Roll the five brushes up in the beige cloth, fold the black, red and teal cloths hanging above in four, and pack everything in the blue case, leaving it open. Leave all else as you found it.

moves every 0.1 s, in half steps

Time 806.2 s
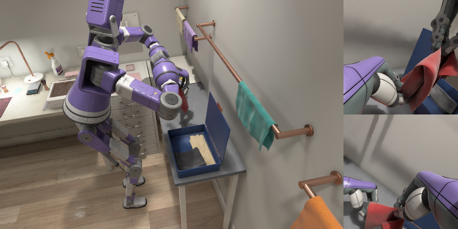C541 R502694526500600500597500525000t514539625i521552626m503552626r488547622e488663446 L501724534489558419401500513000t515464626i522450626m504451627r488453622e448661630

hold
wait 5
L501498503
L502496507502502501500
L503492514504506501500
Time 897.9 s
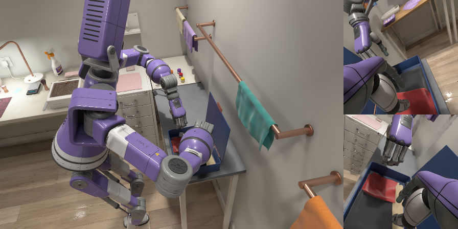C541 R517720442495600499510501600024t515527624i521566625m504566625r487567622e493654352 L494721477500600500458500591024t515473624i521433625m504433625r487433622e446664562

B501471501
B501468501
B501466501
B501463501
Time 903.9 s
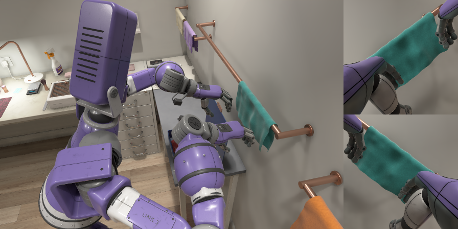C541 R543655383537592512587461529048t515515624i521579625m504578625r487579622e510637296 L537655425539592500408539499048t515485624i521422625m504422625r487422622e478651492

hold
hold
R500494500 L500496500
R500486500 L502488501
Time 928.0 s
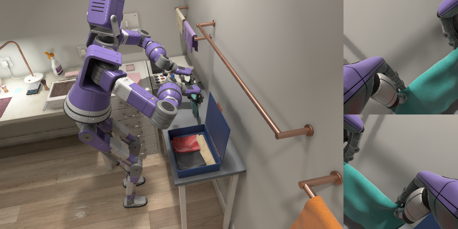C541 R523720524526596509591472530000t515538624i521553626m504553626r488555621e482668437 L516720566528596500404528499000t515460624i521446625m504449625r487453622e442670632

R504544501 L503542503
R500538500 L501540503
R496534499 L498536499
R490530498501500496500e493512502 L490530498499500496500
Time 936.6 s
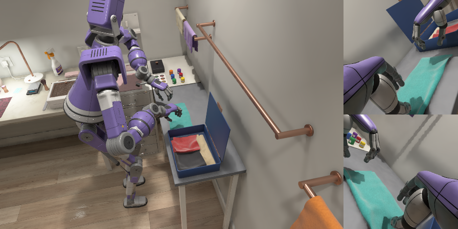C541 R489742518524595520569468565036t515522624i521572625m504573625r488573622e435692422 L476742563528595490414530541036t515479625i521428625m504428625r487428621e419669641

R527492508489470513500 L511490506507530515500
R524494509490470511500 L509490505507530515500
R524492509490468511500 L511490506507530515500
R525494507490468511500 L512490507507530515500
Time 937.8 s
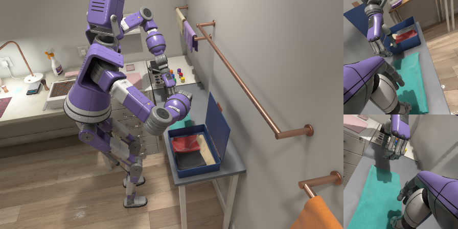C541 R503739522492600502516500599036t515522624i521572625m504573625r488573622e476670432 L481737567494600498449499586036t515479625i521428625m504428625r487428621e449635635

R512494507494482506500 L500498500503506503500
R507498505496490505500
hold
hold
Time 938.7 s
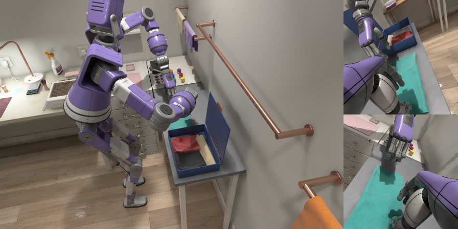C541 R505739524490599498505502600036t515522624i521572625m504573625r488573622e480670437 L481738565495600499456498590036t515479625i521428625m504428625r487428621e453634632

R505516521503476499500 L503518469501526492500
R506518524503472499500 L502522465502528490500
R505520527503474499500 L503524461501526492500
R502522530503480499500 L504524459501522492500
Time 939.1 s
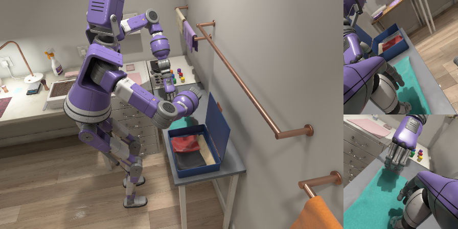C541 R506742529491600498487500599036t515522624i521572625m504573625r488573622e482674445 L482742558501600501473500596036t515479625i521428625m504428625r487428621e460637626

R499524533503488499500 L506524460500514494500
R497526537501492498500 L504526459499510497500
R495528538 L507526458
R495528538 L507526456
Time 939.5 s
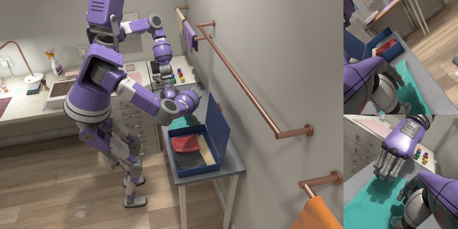C541 R506748536491600498480500598036t515522624i521572625m504573625r488573622e484677453 L483747550503600500481500598036t515479625i521428625m504428625r487428621e465643620

R494528534 L508528460
R495526530 L506526466501500498500
R496526522e502510524 L503526474
R496524516e501508520 L503526480
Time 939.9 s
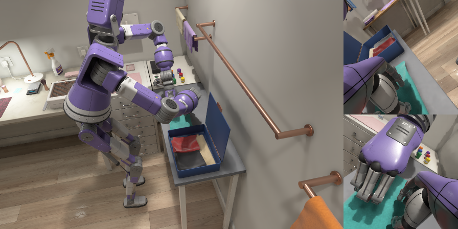C541 R505753542491600498480500598036t515522624i521572625m504573625r488573622e484680459 L484753542503600501481500598036t515479625i521428625m504428625r487428621e467652616

R498524510 L503526486
R497522508 L503522492
R499520504 L501520496
R499516502 L501518496
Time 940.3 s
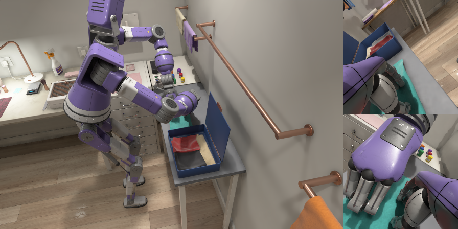C541 R504758544491600498480500598036t515522624i521572625m504573625r488573622e483682462 L485757540503600501481500598036t515479625i521428625m504428625r487428621e467656614

R501512503 L501516498
R500510500 L500512500
R500506500 L500506500
L500504500
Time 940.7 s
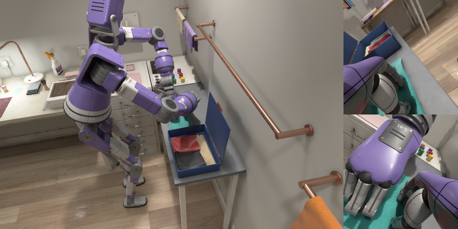C541 R504760544492600499480500598036t515521625i521572625m504572625r488573622e483683463 L485760540504600500481500598036t515479625i521428625m504428625r487428621e467658613

R501506498
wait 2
Rt500503500i500497500m500499501r500497500 Lt500496500i500502500m500503500r500502500
Rt500506500i500495500m500496501r500494500 Lt500494500i500504500m500505500r500504500
Ri500495500 Lt500494500m500505500r500504500
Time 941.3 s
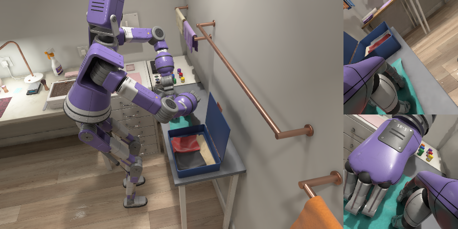C541 R505760544492600499480499598029t515525625i521569625m504569625r488568622e483683463 L485760540504600500481500598030t515476625i521431625m504431625r487431621e467658613

Rt500505500i500495500m500496501r500494500 Lt500495500i500504500m500505500r500504500
Rt500505500i500495500m500496500r500494500 Lt500495500i500504500m500505500r500504500
Rt500505500i500495500m500496500r500494500 Lt500495500i500504500m500505500r500504500
Rt499505500i500495500m500496501r500494500 Lt500495500i500504500m500505500r500504500
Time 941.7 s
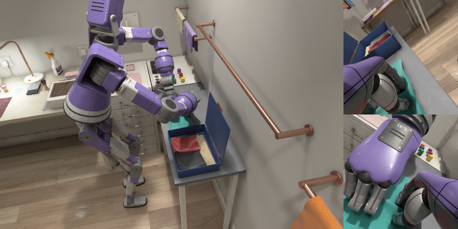C541 R505760544492600499480499598018t516530625i521563626m504564625r488561622e483683463 L485760540504600500481500598019t515471625i521436625m504437626r487436621e467658613

Rt499505500i500495500m500496501r500494500 Lt500495500i500504500m500505500r500504500
Rt500505500i500494500m500496501r500494500 Lt500494500i500504501m500506500r500504500
Rt500506500i500494500m500496501r500494500 Lt500494499i500504500m500506499r500505500
Rt500506500i500494500m500496501r500494499 Lt500494500i500505500m500506500r500505500
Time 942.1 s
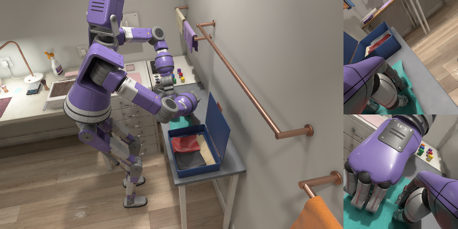C541 R505760544492600499480499598006t515536625i521556626m504558625r488553622e483683463 L485760540504600500481501598007t515464624i521441626m504444625r487441621e467658613

Rt500506499i500494499m500495500r500494499 Lt500495500i500506500m500505500r500505500
R499506497t500507499i500493499m500495500r500495500 Lt500495500i500505500m500505500r500505500
Ri500494499m500495500 Lt501492499i500507499m500506499r500505500
Rt500504499i500493498m500495500r500498500 Lt501493499i500507499m500507499r501505500
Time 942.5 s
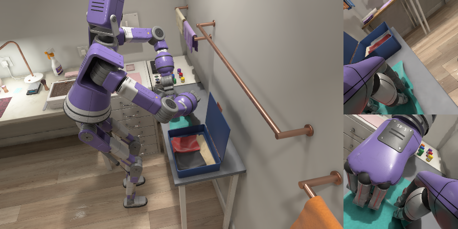C541 R505759544492600499480499598002t515536626i522552626m504554626r488548622e483683463 L485759540504600500481501598002t514463626i521446626m504447627r487447622e467658613

Rt500507498i499496498m500499499 Lt501496499i500507499m500502499r501505500
Rt500513497i499494498m500498499 Li500507498r500505500
Rt500516495i499492497m500497498 Lt501490497i499504498m500504498
Lt501485496i499505498m500506498
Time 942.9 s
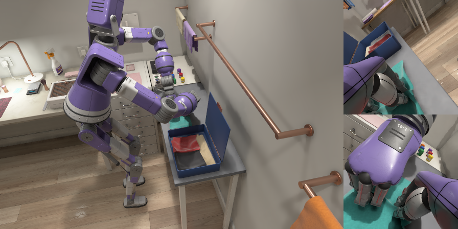C541 R505759544492600499480500598001t516537626i522552626m504554625r488547622e483683463 L485759540504600500481500598000t514464626i521448626m503448626r487452622e467658613

Li499506498
Lt502485496
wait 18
R499504497 L497504501
R499500497 L497502501
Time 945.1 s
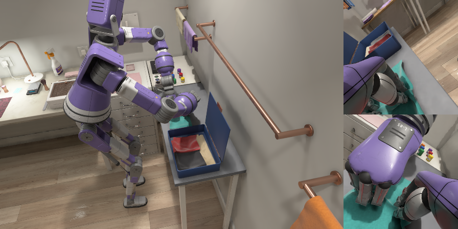C541 R504759544492600499480500598001t516537626i522552626m504553625r488547622e483683463 L485759540504600501481500598000t514463626i521448626m503449626r487452622e467658613

R501496498 L497498501
R501492498 L497494501
R500488500 L499490502
R500486500 L500486500
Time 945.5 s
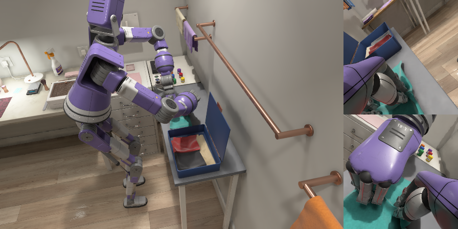C541 R504758544492600498481500598001t516537626i522552626m504553625r488547622e483683462 L485758540504600500481500598000t514462626i521448626m503449626r487453622e467657614

R500484500 L500484500
R498482499 L498482499
R498480499 L497480501
R498478499499502502500 L498478499
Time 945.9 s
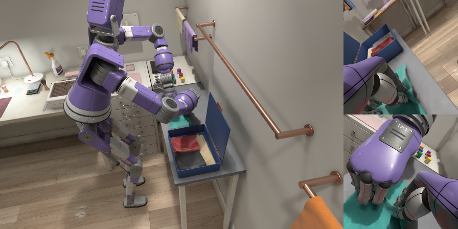C541 R504755544492600499480500598001t516537626i522552626m504554625r488547622e484681461 L485755540504600501481500598000t514462626i521448626m503449626r487453622e467654615

R498474499 L498474499500502500500
R498474499 L498474499
R500474500 L497472501
R500476500e508484490 L497476501
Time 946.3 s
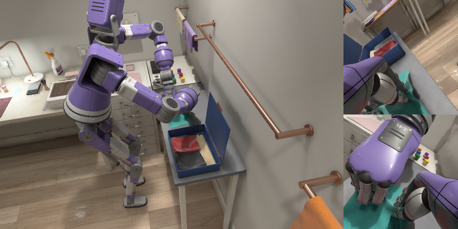C541 R504749544491600498481500598001t516537626i522552626m504554625r488547622e485679459 L484749540504600500482500598000t514462626i521448626m503449626r487453622e467650616

R498480499e508484490 L500480500
R499486497 L500486500
R500490500
L498498499
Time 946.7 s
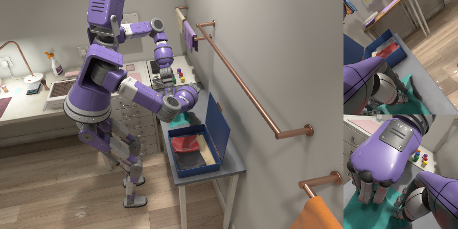C541 R504746544491600498481500598001t516537626i522552626m504554625r488547622e486677457 L484746540504600501481500598000t514462626i521448626m503449626r487453622e467647617

hold
hold
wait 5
R500498500 L500498500
R500494500 L500494500
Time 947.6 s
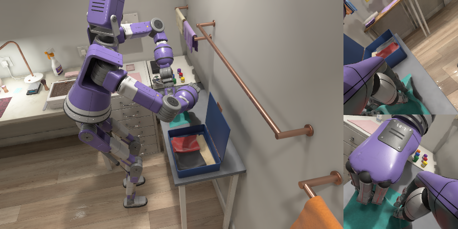C541 R504745544491600498481500598001t516537626i522552626m504554625r488547622e486677457 L484745540504600500482500598000t514462626i521448626m503449626r487453622e467647617

R500486500500502500500 L500486500
R500480500 L499480502500502500500
R500474500 L499476502
R501470498 L500472500
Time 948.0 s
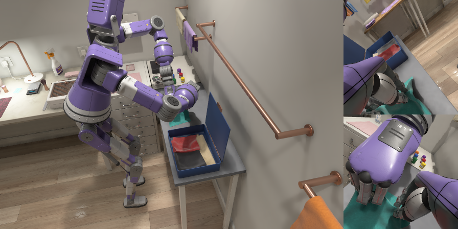C541 R504742544491600498482500598001t516537626i522552626m504554625r488547622e487675456 L484742540504600500482500598000t514462626i521448626m503449626r487453622e467643617

R501468498 L500468500
R500468500 L498466499
R500468500500502500500 L498468499
R500468500 L500468500
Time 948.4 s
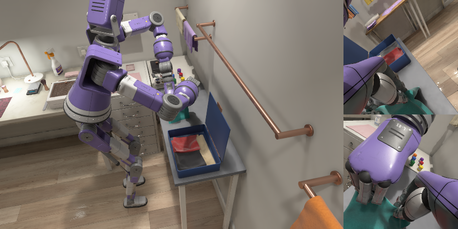C541 R504735544491600499483500599001t516537626i522552626m504554625r488547622e488672455 L484735540504600500482500598000t514462626i521448626m503449626r487453622e467637618

R498470499 L500468500499502502500
R500468500 L498468499
R500472500 L500474500
R500478500 L500478500
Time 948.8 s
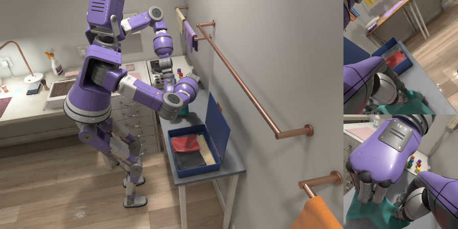C541 R504729544491600499483500599001t516537626i522552626m504554625r488547622e488669453 L484729540503600500483501599000t514462626i521448626m503449626r487453622e468630617

R498484499 L500484500
R500490500 L500490500
hold
hold
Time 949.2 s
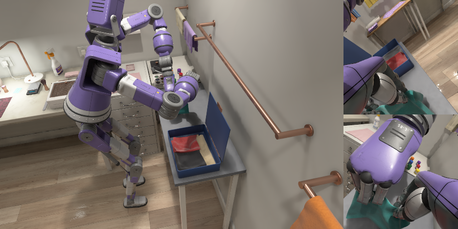C541 R503726543491600499483500599001t516537626i522552626m504554625r488547622e489669453 L484726540503600500483501599000t514462626i521448626m503449626r487453622e468627616

hold
hold
hold
hold
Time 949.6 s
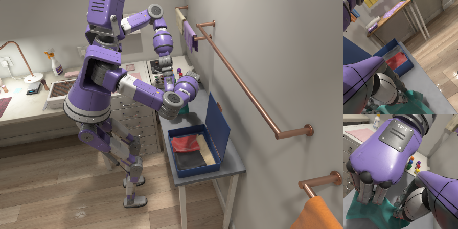C541 R504727544491600499483500599001t516537626i522552626m504554625r488547622e489669453 L484726540503600500483500599000t514462626i521448626m503449626r487453622e468627616

hold
hold
hold
hold
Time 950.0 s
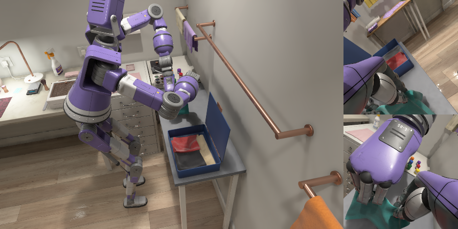C541 R504727544491600499483500599001t516537626i522552626m504554625r488547622e489669453 L484726540503600500483500599000t514462626i521448626m503449626r487453622e468627616

hold
hold
hold
hold
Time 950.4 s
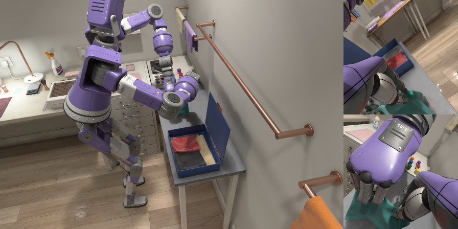C541 R504727544491600499483500599001t516537626i522552626m504554625r488547622e489669453 L484726540503600500483500599000t514462626i521448626m503449626r487453622e468627616

hold
hold
hold
B500499500
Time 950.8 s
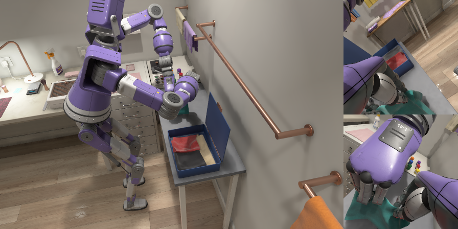C541 R504727544491600499483500599001t516537626i522552626m504554625r488547622e489669453 L484726540503600500483500599000t514462626i521448626m503449626r487453622e468627616

B500494500
B500486500
B500478500
B500472500
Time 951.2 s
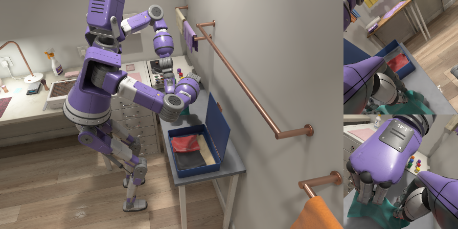C541 R504727539491600498483500599001t516537626i522552626m504554625r488547622e490669448 L485726536503600500483501599000t514462626i521448626m503449626r487453622e469627611

B500468500
B500466500
B500466500
B500468500
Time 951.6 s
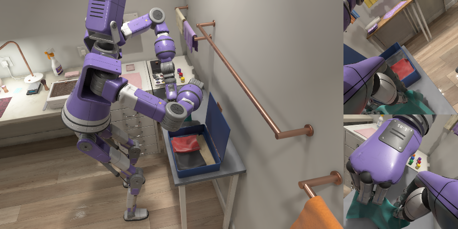C541 R507727524491600499483500599001t516537626i522552626m504554625r488547622e492669435 L487726520503600500483500599000t514462626i521448626m503449626r487453622e471627598

B500472500
B500479500
B500486500
hold
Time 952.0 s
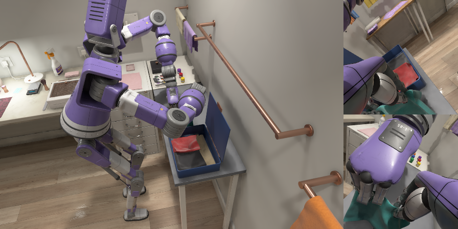C541 R508727516491600499483500599001t516537626i522552626m504554625r488547622e493669425 L489726512503600500483500599000t514462626i521448626m503449626r487453622e472627589

hold
hold
hold
hold
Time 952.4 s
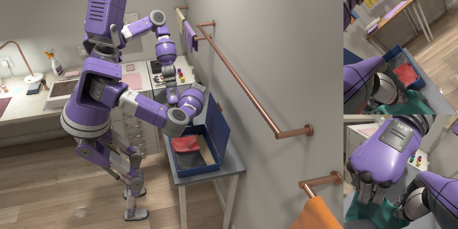C541 R508727516491600498483500599001t516537626i522552626m504554625r488547622e493669425 L488726513503600500483501599000t514462626i521448626m503449626r487453622e472627589

hold
hold
R500502500 L500502500
R501504496502500501500 L501504496502500501500
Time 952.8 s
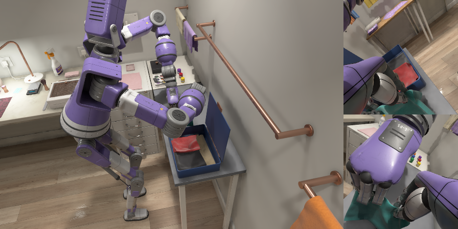C541 R508727516491600499483500599001t516537626i522552626m504554625r488547622e493669425 L488727512503600500483500599000t514462626i521448626m503449626r487453622e472627588

R502508490506500502500 L502508490506500500500
R501510485508500501500 L501510485508500501500
R502514484510500502500 L502514484510500502500
R502516482510500502500 L502516482510500502500e516518478
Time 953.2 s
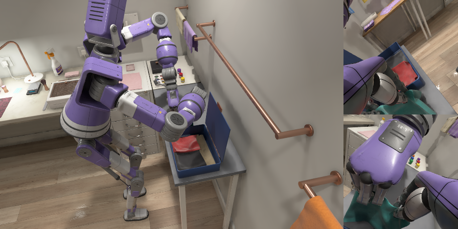C541 R509729513490599504483494598001t516537626i522552626m504554625r488547622e491671422 L489729510502600506483494598000t514462626i521448626m503449626r487453622e475629585

R504518478512500502500 L503518480512500502500e516522478
R504518478512500502500 L503518480512500502500e514526478
R504520476512500502500 L504518476512500502500e515528476
R502520475512500502500 L503518474510500502500e514534478
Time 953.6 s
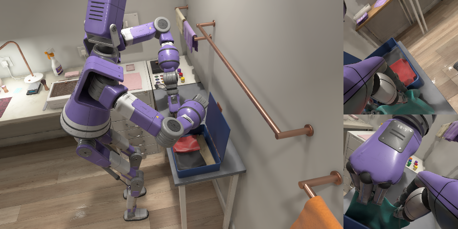C541 R509733509489599513483486598001t516537625i522552626m504554625r488547622e487674418 L489733506501599514484486598000t514462626i521448626m503449626r487453622e478634580

R504520472510500502500 L504520472510500502500e513540477
R505518470510500502500 L505518470510500502500e514536473
R506518470510500502500 L505516468510500502500e515528465
R505522468509500503500 L505518468510500502500
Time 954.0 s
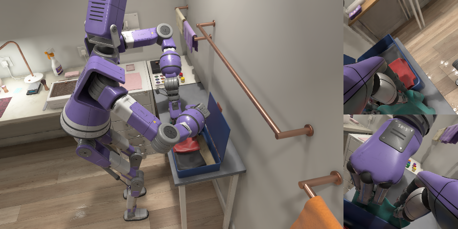C541 R510737503488597520484478596001t516537625i522552626m504554625r488547622e483677413 L490736500499598522484479596000t514462626i521448626m503449626r487453622e481641574

R507514469510500502500 L506516466508500501500
R505514468510500502500 L505516468508500501500e512522462
R505512468508500501500 L505510468508500501500e506532472
R505508468506500502500 L505508468506500500500e504536478
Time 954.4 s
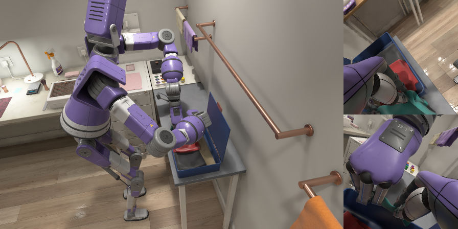C541 R511739497487596526484472595001t516537625i522552626m504554625r488547622e479679410 L491739493498596527484473595000t514462626i521448626m503449626r487453622e484645567

R505508468504500501500 L505506468506500500500e502538477
R505506468506500502500 L505506470506500500500e502536477
R506504470506500500500 L506504470504500499500e501530475
R505506468506500502500 L505506470504500499500e502524471
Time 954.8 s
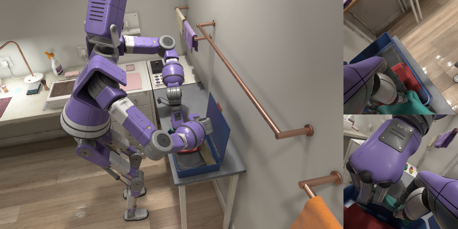C541 R512740491486595529484469594001t516537625i522552626m504554625r488547622e477680407 L492740488498595531484469594000t514462626i521448626m503449626r487453622e484653562

R506504472504500501500 L506504472504500499500e503514469
R504506478504500501500 L504506476504500501500
R503502486 L504502484
R502502490 L502500490502500501500
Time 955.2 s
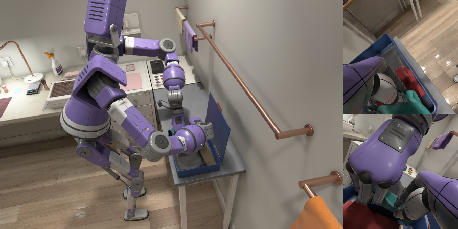C541 R513741487485594532484466593001t516537625i522552626m504554625r488547622e475680405 L493741483497594533484467593000t514462626i521448626m503449626r487453622e484655556

hold
hold
hold
hold
